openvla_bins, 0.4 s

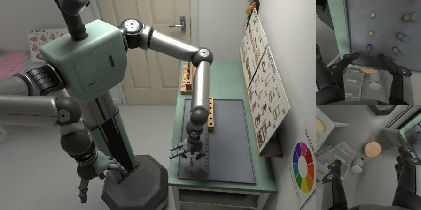R -181 253 762, 12 70 70, 71 -55 43, 126, tips 0 -75 145, 23 74 147, 0 74 147, -23 74 147. L 171 265 1185, 4 70 71, 99 8 -14, 41, tips 0 30 145, 23 -103 129, 0 -28 146, -23 -102 129. Base. Camera 1114, -12 -70 -70

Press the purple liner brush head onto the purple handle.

128 128 128 128 128 128 255 128 128 128 128 128 128 128 128 128 128 128 128 132 150 150 128 129 130 55 128 124 128 128 128 128 128 133 128 128 128 128 128 128 128
